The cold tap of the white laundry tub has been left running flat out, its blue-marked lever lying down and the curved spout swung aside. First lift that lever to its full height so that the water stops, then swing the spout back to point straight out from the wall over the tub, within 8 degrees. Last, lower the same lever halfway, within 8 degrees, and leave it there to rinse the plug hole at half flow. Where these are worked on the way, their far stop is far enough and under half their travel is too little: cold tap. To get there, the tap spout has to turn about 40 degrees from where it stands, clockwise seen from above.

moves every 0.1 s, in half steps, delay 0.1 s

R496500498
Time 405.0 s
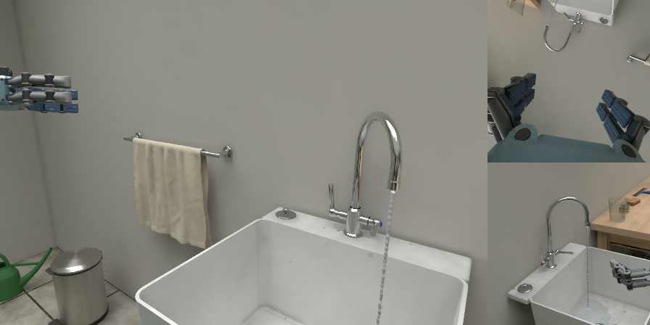C514 R415506413592507538462521590120

R508506502502502504500
R526516503505504512500
R548528504509508522500
R564538503513512531500
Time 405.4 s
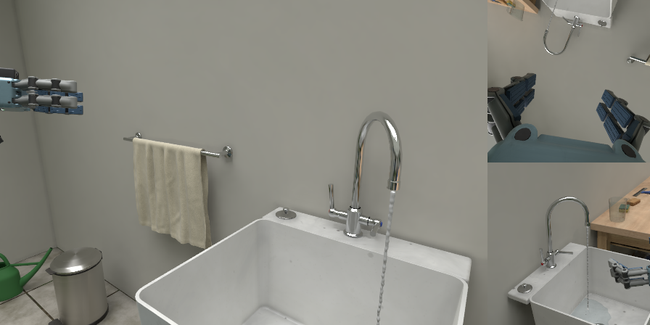C514 R419509414593512536462516591120

R582550506518516539500
R596560505524522545500
R604564503530526549500
R604564501534530552500
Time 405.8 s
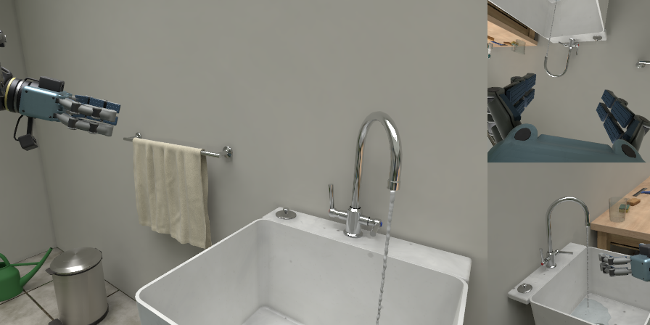C514 R437520415591533527474494596120

R602562499538532552500
R602560499542534550500
R600558499544538548500
R598556497544542546500
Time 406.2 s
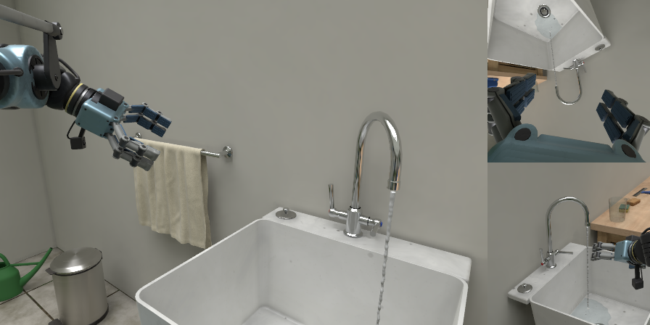C514 R459533415580557519504463593120

R598554497546544544500
R598552497548546542500
R598550497550548540500
R596546497552550539500
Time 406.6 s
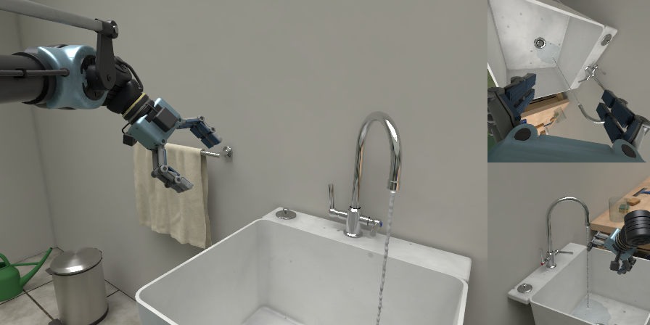C514 R479544414565574517546443568120

R594544495552550537500
R594542495551552532500
R594540495551554530500
R594536495553554531500
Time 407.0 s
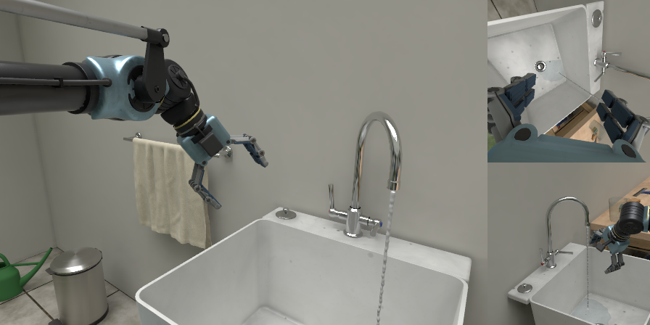C514 R499554413553581524578442524120

R592534492553554529500
R595532491553556527500
R595532491553556525500
R595530487553556523500
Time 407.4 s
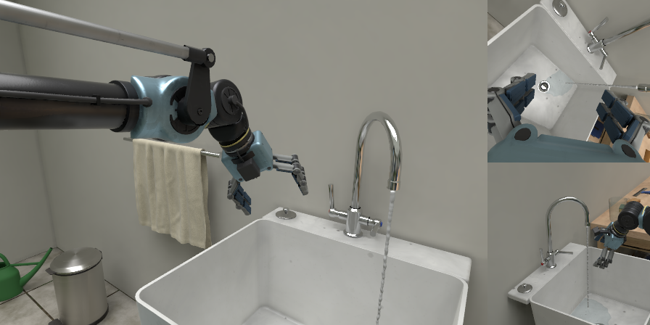C514 R518561412547581535588461472120

R589526486551554520500
R579522486545548518500
R563516489537538514500
R546512492528528509500
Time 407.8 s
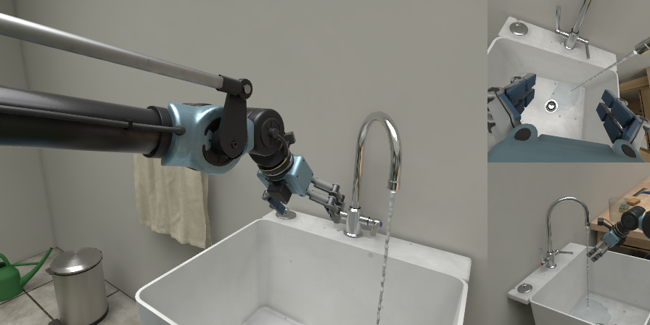C514 R536567409550574545574490433120

R528506493518520505500
R514502499
hold
hold
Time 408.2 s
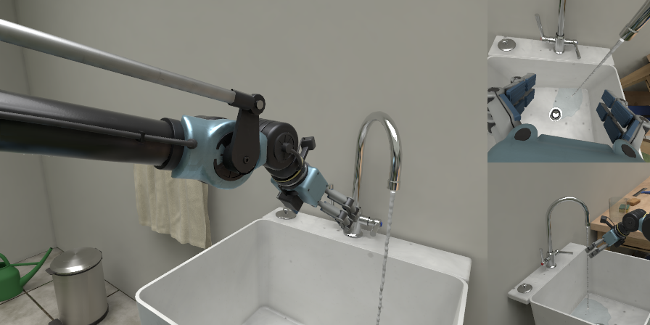C514 R541568408553571547566500425120

hold
hold
hold
R494496500
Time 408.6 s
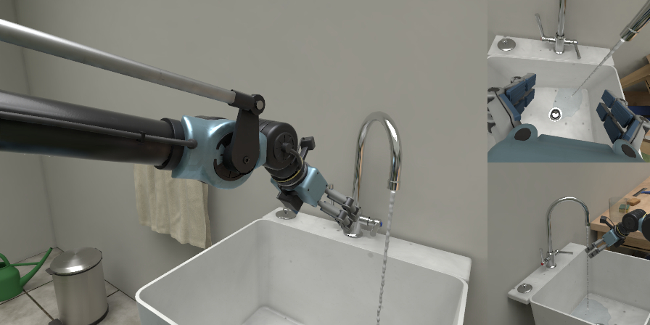C514 R541568408553571547566500425120

hold
hold
hold
R514522511500504500460
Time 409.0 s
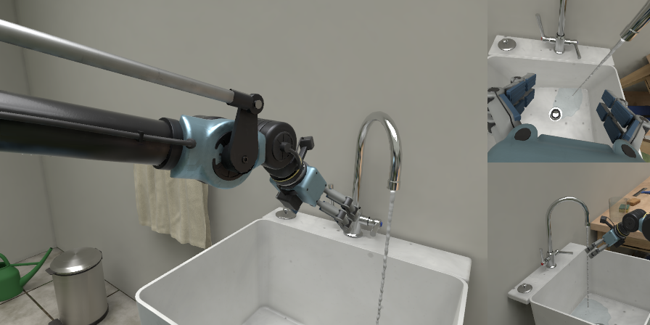C514 R541568408553571547566500425120

R529548519500506500460
R543570528500508500460
R547574530500508500460
R552578535500506500460
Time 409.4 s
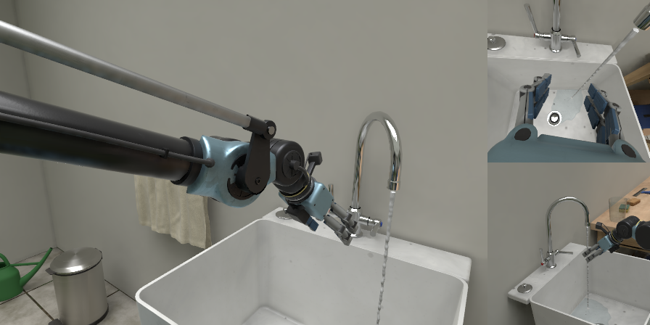C514 R547579412555571544563500422072

R554576535500506500460
R556570535500504500467
R560560539
R558544539
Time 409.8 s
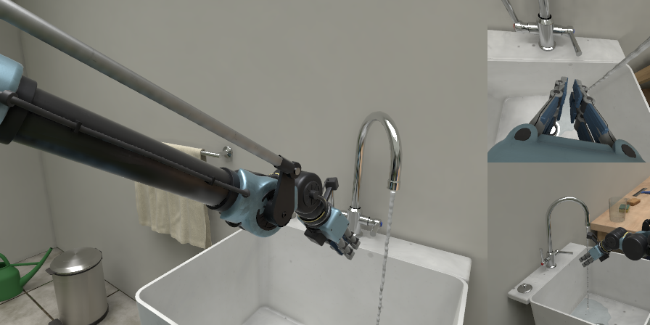C514 R559594419557570543560500420005

R554526537
R546504534
R543486532
R531466528500502498500
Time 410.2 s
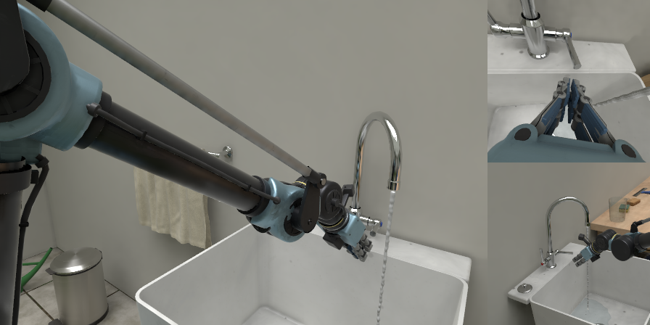C514 R571599427556571543560500420005

R521454521502502496500
R513440521504502496500
R515436525504504496500
R517438531502504496500
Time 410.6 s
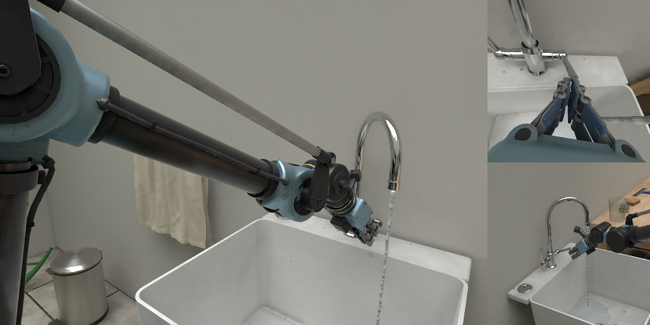C514 R575590431558569543559501419005

R522446537502504494500
R524458541
R526470541504502494500
R522482535
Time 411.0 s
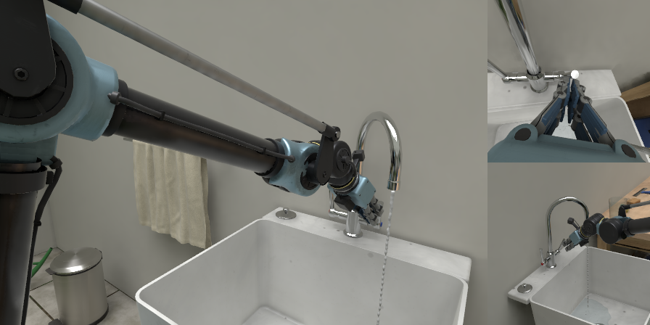C514 R580581438561568542557500418004

R517488529
R513492521
R511494517502502498500
R506494510
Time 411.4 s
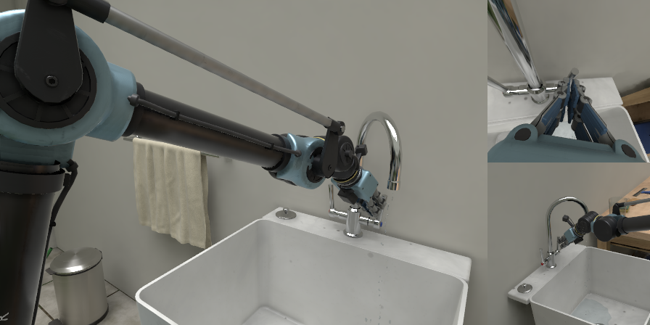C514 R583579443562566542556500417004

R502496506
hold
hold
R486498491
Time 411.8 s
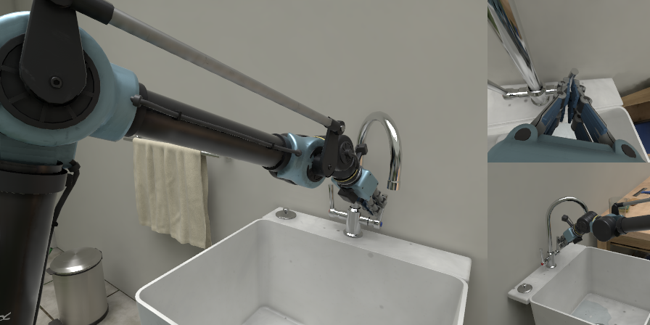C514 R584578444562566542556500417005

R471498479
R452498460
R446498449500498498540
R447494435500494500540
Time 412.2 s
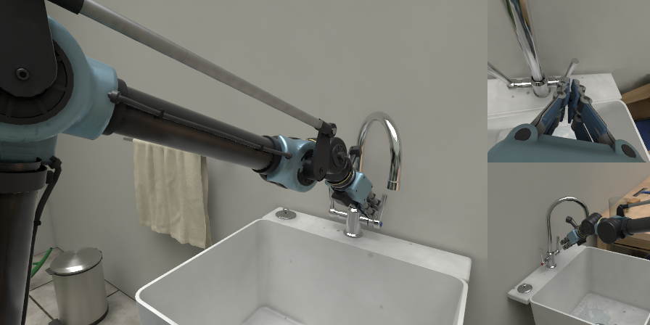C514 R578579438563566542556500417005

R455490428498488500540
R472484423498478502540
R486478419498470502520
R502468420498466502500
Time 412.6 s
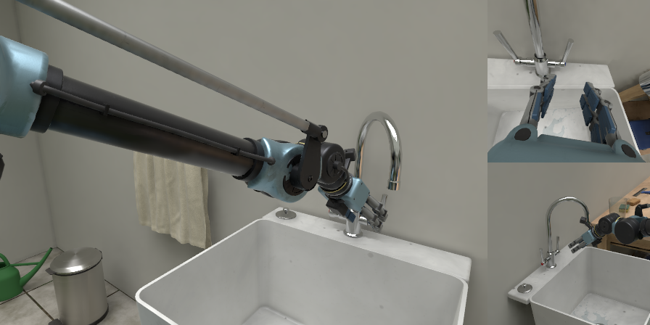C514 R570577424557566549565500424060

R512460424498464502500
R519448437498462502500
R522436451498462500500
R519428473498466500500
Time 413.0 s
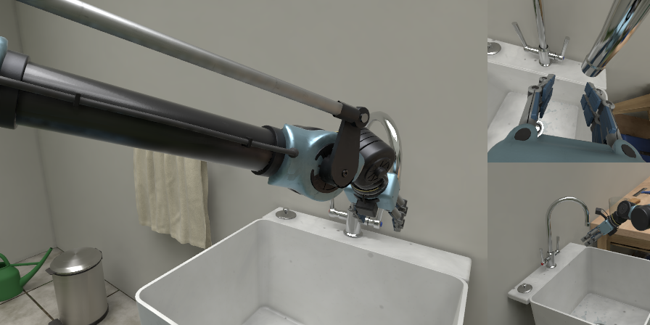C514 R572568409542567561582500443062

R518426493498470500500
R514434509498476500500
R509446514500484500500
R503462514500492500500
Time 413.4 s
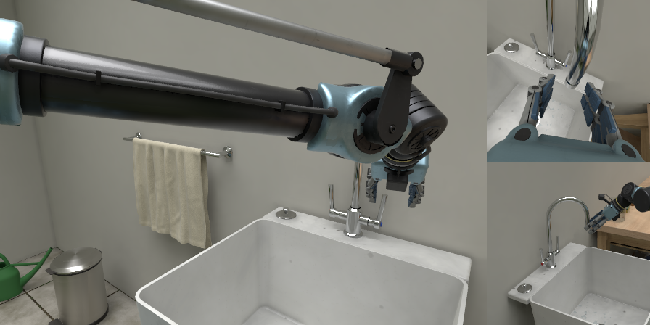C514 R576554408529568567592500461062

R504472510500498500460
R502482508500500500460
R500490506500500500460
R498496502500500500478
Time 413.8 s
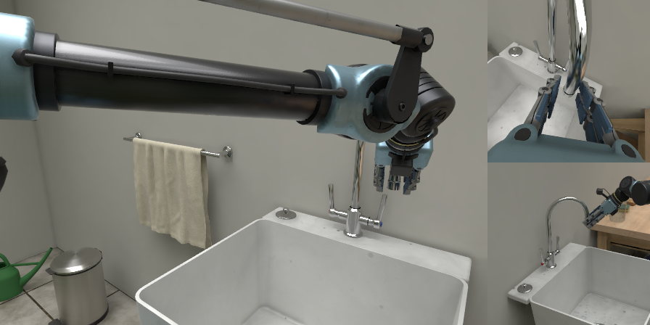C514 R577550410527568568593500462027

hold
hold
hold
hold
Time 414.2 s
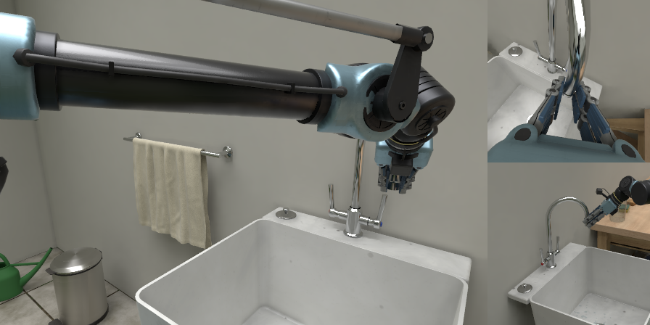C514 R577549410527569567593500462023

R480496501502502500500
R460496502502506500500
R436496507500508500500
R421496514500510500500
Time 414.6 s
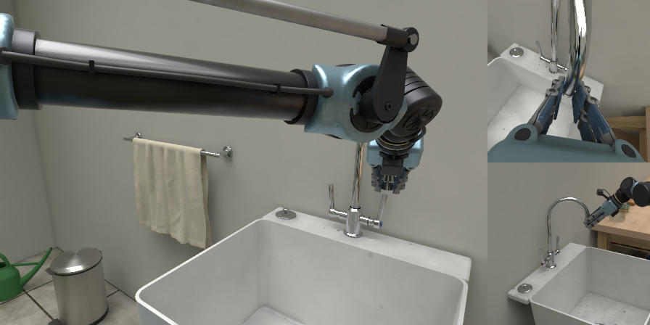C514 R572550410530568567591500459023

R409496526502512500505
R404496533502512500500
R414496538500510500500
R428496537500510500500
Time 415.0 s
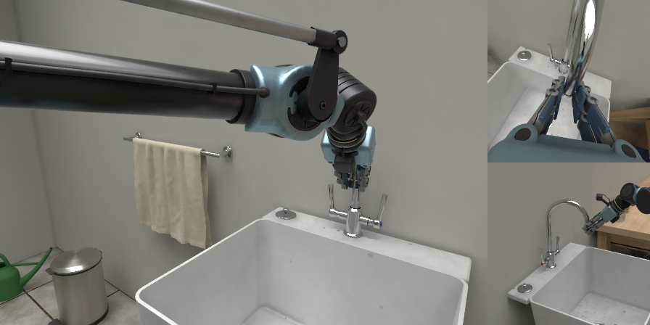C514 R555549415536568564587500451023

R449496530
R465496522502504500500
R483496511
hold
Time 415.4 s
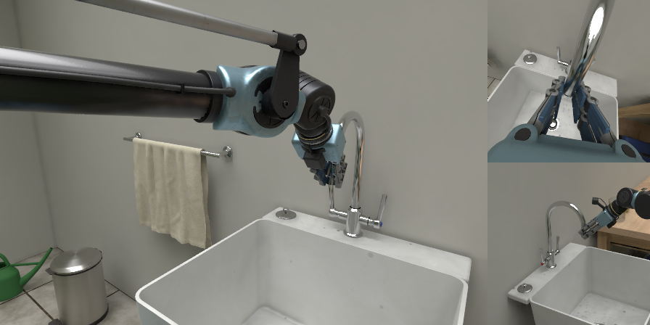C514 R546549420539568562584500446023

hold
R496500498500498500535
R494504496
R490520490
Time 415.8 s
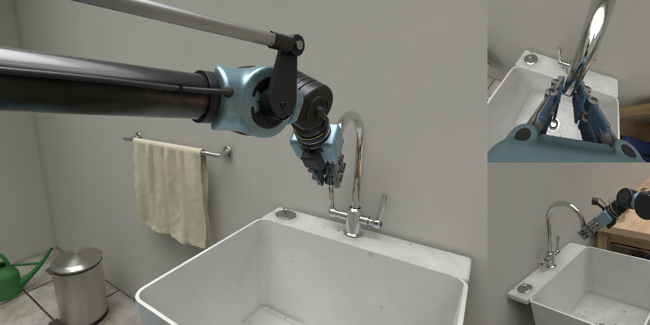C514 R546550420539568562585500447032

R489540483
R493562476
R501576470
R527578471
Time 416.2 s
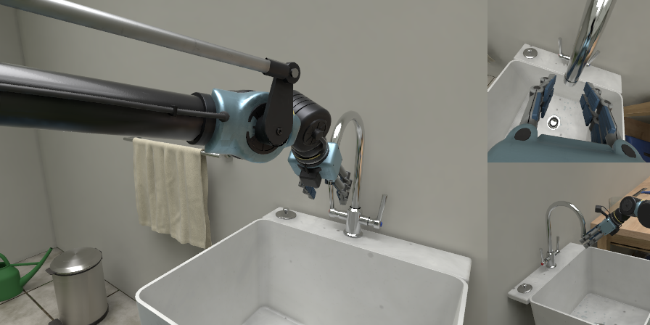C514 R545560416539568562585500447058

R553570477498502502500
R580550494496502508500
R592528512493502512480
R594512535491502514500
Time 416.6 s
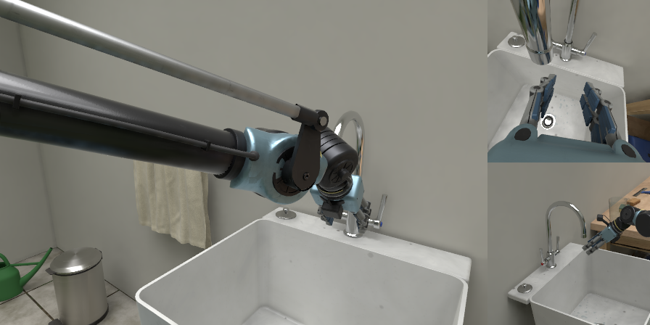C514 R557573413537570561585502447058

R586504552491504514500
R577500568491504514500
R568500577491504514500
R560502581493504512500
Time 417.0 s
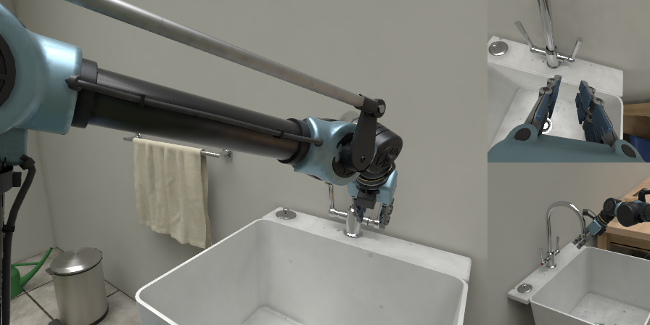C514 R575574424530577556583508445038

R552506579496502510500
R539506570498502508500
R531506558498502504500
R520504543
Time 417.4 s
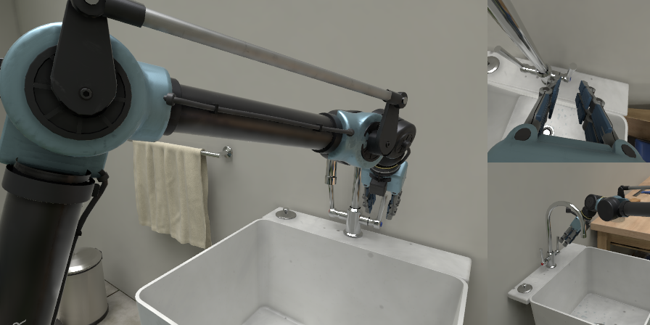C514 R585575439526581553581512443038

R513502531500500500470
R505498516
R504498510
R500498504
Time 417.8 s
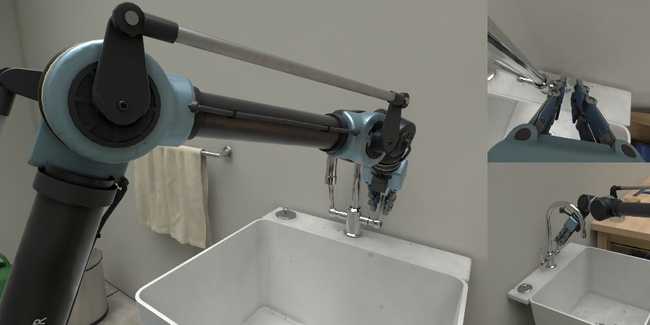C514 R588576445525581552581512442013

hold
hold
R498498504502500500495
hold
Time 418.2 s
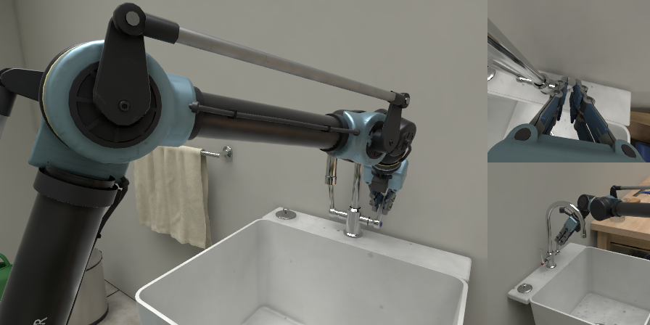C514 R588576445525582552581512442013

hold
R492498498508500494500
R486502489517502489500
R479506481525502483500
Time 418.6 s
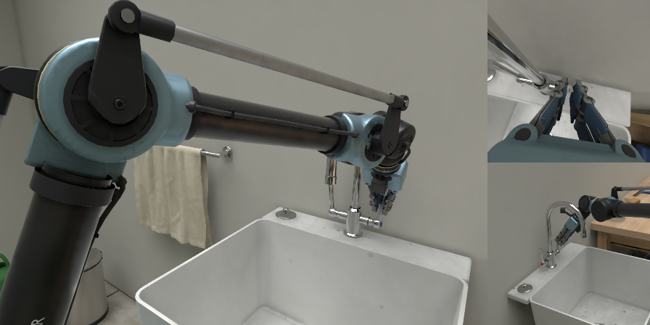C514 R588577444528579555581512442013

R473508475527504481500
R471514471529504479500
R471516473527504481500
R475518475525502483500
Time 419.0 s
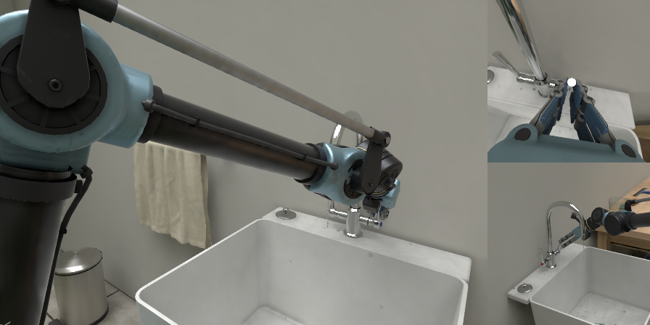C514 R584579440540560569581512443013

R479516481521502485500
R483512485515502489500
R486508489508502494500
R490502494504500498500
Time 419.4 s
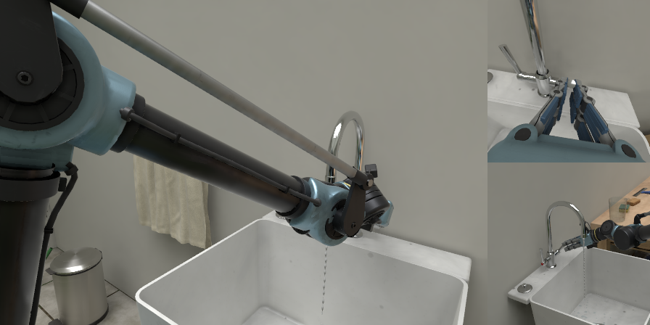C514 R582582437547546575581512442013

hold
hold
R492496496500500500523
R490492494
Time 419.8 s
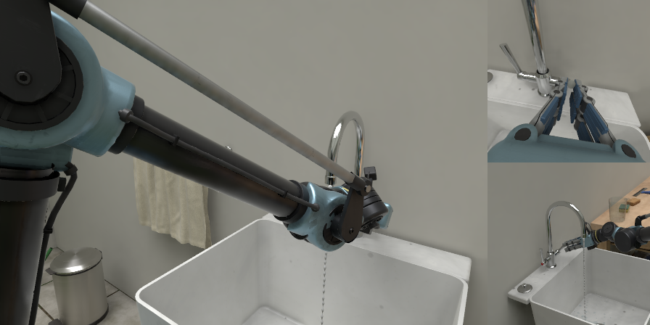C514 R581583436547545576581512442013

R489482483
R485472471498498500500
R480460455494496502500
R479454443488494503500
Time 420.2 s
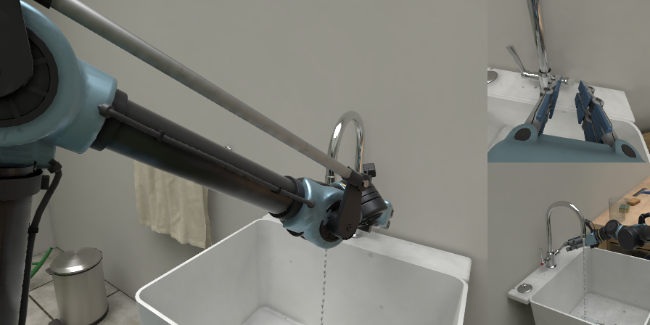C514 R579579432547546576581511443036

R479452431480488503500
R482454423476486503500
R484458417472484505500
R486462417472484505540
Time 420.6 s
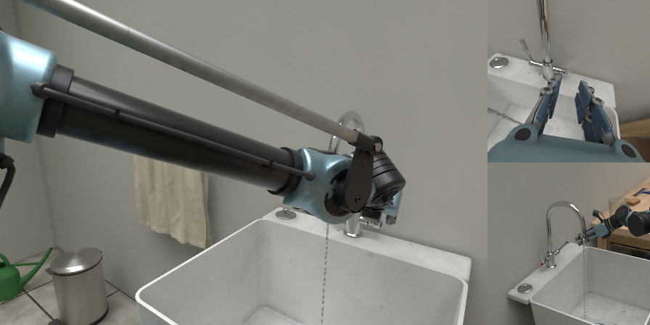C514 R575570418540557572585506448036

R490468423476486505540
R491472432480488503540
R495480446484492503540
R496486462490494502540
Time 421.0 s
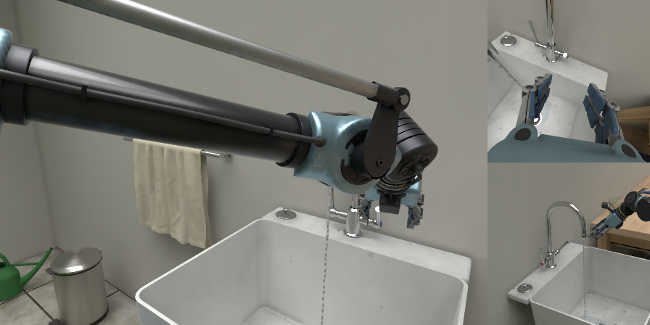C514 R573564402531570565590501456082

R499492480496498502531
R498494492498500500500
R498498500
hold
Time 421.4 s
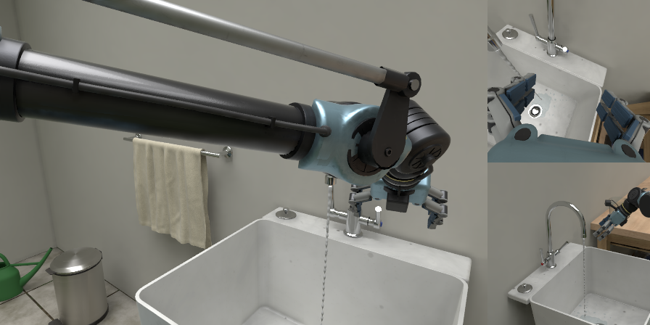C514 R573563399529572563591500458120

hold
hold
hold
hold
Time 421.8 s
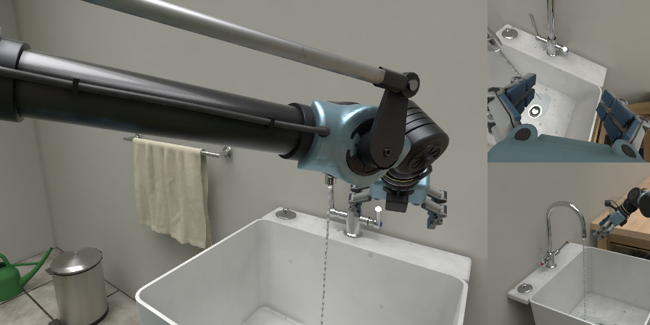C514 R573563399529572563591500458120

hold
hold
hold
hold
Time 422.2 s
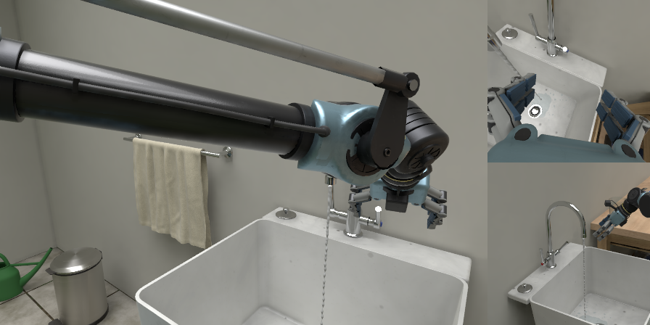C514 R573563399529572563591500458120

hold
hold
hold
hold
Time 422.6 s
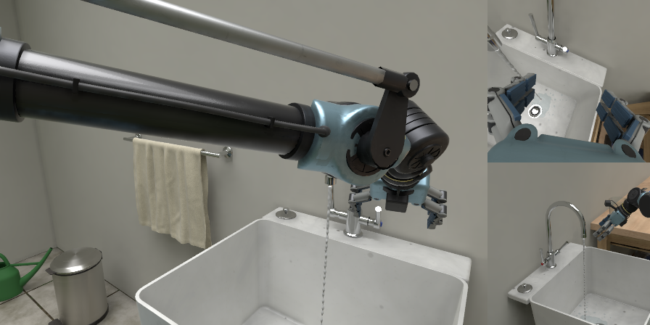C514 R573563399529572563591500458120

done
